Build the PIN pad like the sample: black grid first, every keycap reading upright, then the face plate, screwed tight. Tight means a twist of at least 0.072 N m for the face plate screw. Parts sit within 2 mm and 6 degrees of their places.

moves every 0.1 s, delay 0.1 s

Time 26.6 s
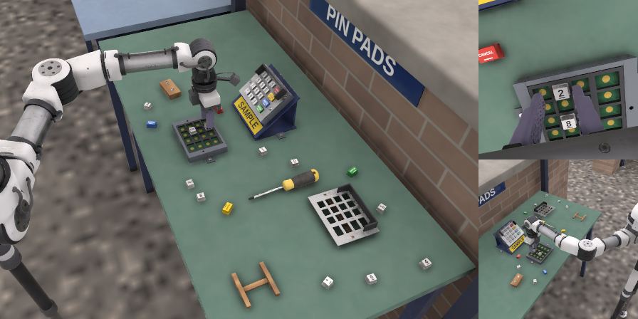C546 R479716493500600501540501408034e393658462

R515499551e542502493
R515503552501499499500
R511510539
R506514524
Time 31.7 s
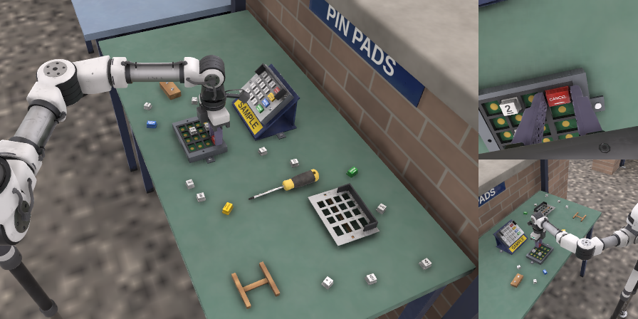C546 R485720477500600500541500409031e396658462

R499490500
R491487504500502500500
R476489509500505500500
R459494517500510500500e463496501
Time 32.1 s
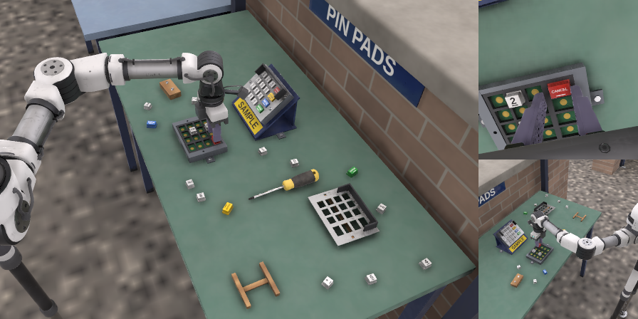C546 R483716478500600500539500408031e395657462

R445497522500516500500e450497499
R437499525500520500500e444499496
R434500526500522500500e444502493
R435501526501522501500e447503490
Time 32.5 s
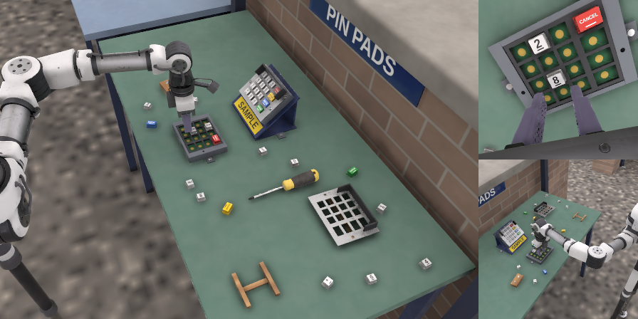C546 R461715487501600500518500402031e376656462

R437503525501521501500e451504488
R448508520500516500500e461505489
R465513514500509500500
R482513507500504501500
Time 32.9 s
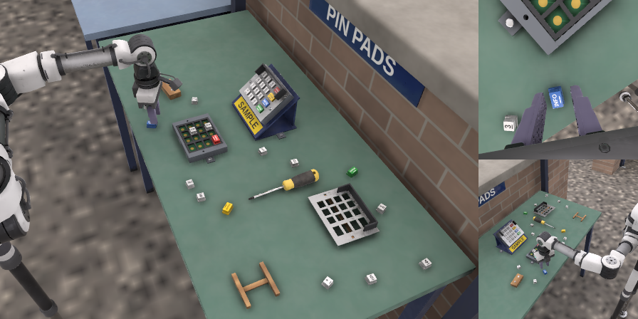C546 R440716496501600500494500400031e357657458

R493508503
hold
hold
hold
R501503500500499500493
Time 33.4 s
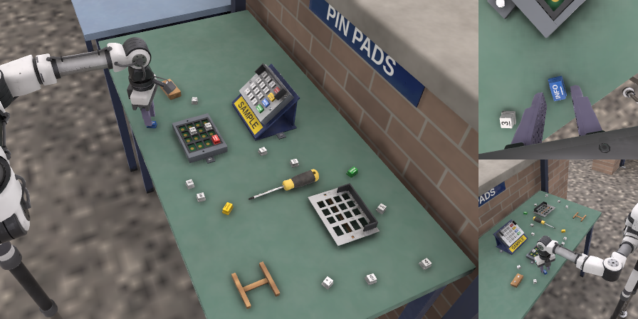C546 R435720498500600500490500400031e354659457

R501506501500498500500
R501509501
R500510500
R500508499
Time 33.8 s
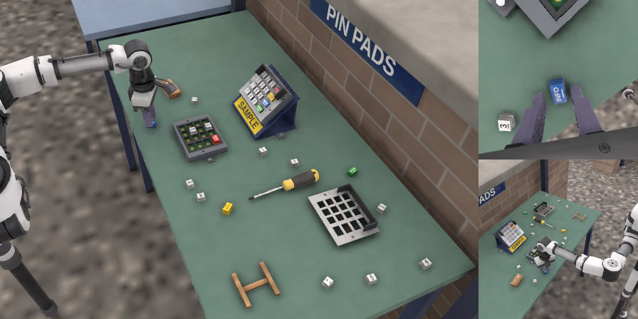C546 R435722498500600500492500400026e354660457

hold
hold
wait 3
R500500501500500500486
hold
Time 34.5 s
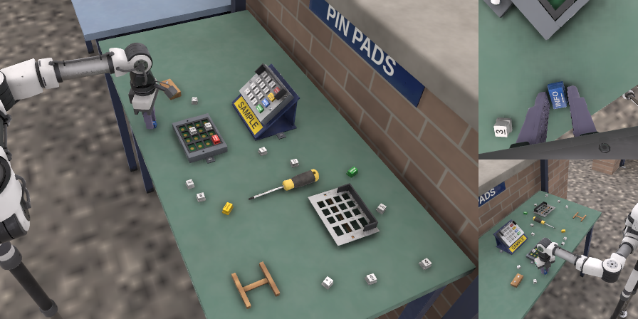C546 R435724498500600500492500400024e354661457

R500500500
hold
hold
hold
R500496500500500500495
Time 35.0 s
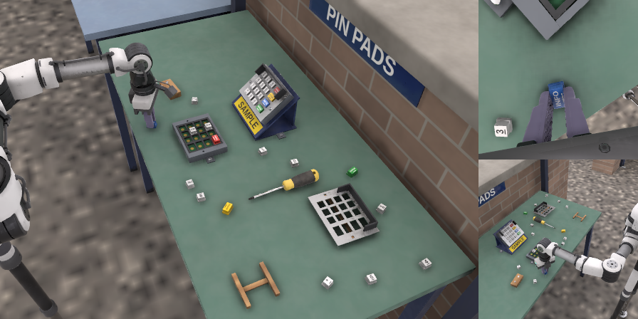C546 R435724498500600500492500400015e354661457

R501490500500500500504
R507481496500506500500
R517474489500516500500e510485502
R530475480500527500500
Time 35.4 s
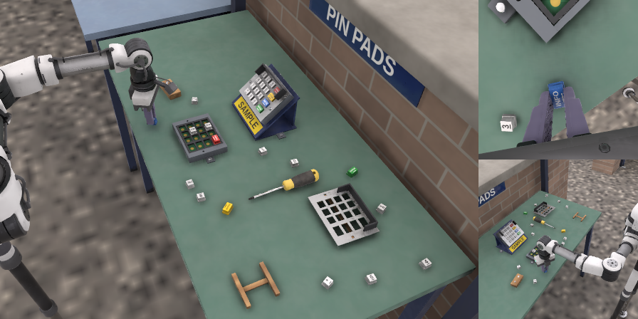C546 R437719497500600500487500401015e355660457

R541482473500536500500
R549491468500542500500e533497509
R552496467500544500500
R551498467501543500500
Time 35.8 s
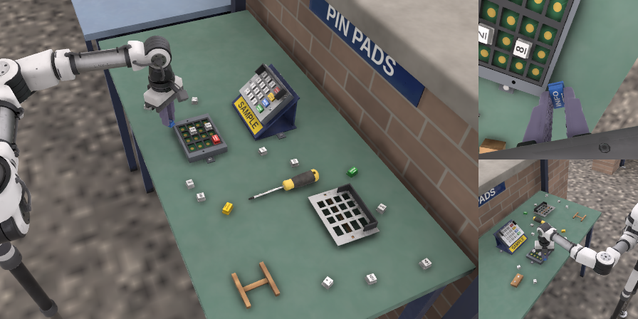C546 R453712486500600500440500420015e365656460

R549500468500540500500e540503506
R541504473500531500500e536502504
R529508481500517499500
R515508490500506499500
